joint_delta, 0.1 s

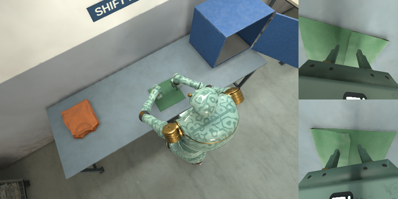R joints 36 7 -41 76 60 -112 -29, 489 -83 54, 11 4 -99, -97 -22 -11, 56. L joints 57 22 -79 76 81 -86 -11, 493 112 47, 9 -6 -99, 100 -1 9, 54. Torso joints 419. Base. Camera -120 364 1547, 39 -10 -92, -48 -87 -11

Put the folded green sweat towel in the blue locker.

R498487519473493509561500 L501489505472519499480500 B500500500
